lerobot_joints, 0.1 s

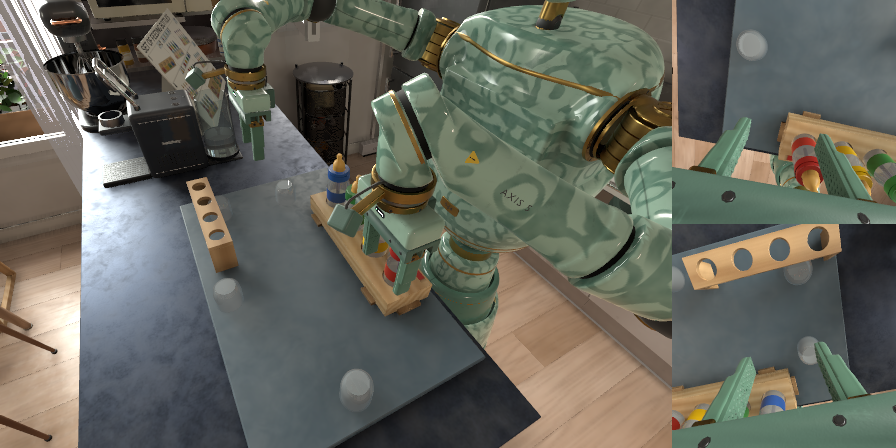R joints 116 30 -105 80 -107 105 -166, 556 -183 205, 5 0 -100, 0 -100 0, 62. L joints 96 39 -72 98 144 -137 112, 484 193 207, 0 0 -100, 0 -100 0, 67. Torso joints 350. Base. Camera 693 426 572, -35 -63 -69, -89 45 3
{"right_j1.pos": 116.3, "right_j2.pos": 30.2, "right_j3.pos": -104.9, "right_j4.pos": 79.6, "right_j5.pos": -107.4, "right_j6.pos": 105.2, "right_j7.pos": -166.2, "right_grip.pos": 56, "left_j1.pos": 96.2, "left_j2.pos": 38.6, "left_j3.pos": -72.3, "left_j4.pos": 97.8, "left_j5.pos": 144.5, "left_j6.pos": -137.3, "left_j7.pos": 111.8, "left_grip.pos": 61, "t1.pos": 350.4, "forward.pos": 0.0, "left.pos": 0.0, "turn_left.pos": 0.0}

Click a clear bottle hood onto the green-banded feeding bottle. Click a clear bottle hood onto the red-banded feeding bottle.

{"right_j1.pos": 112.2, "right_j2.pos": 32.7, "right_j3.pos": -104.5, "right_j4.pos": 80.8, "right_j5.pos": -111.5, "right_j6.pos": 96.5, "right_j7.pos": -162.6, "right_grip.pos": 56, "left_j1.pos": 89.6, "left_j2.pos": 39.6, "left_j3.pos": -69.3, "left_j4.pos": 93.5, "left_j5.pos": 136.7, "left_j6.pos": -135.8, "left_j7.pos": 103.6, "left_grip.pos": 61, "t1.pos": 350.0, "forward.pos": 0.3, "left.pos": -0.1, "turn_left.pos": 0.0}
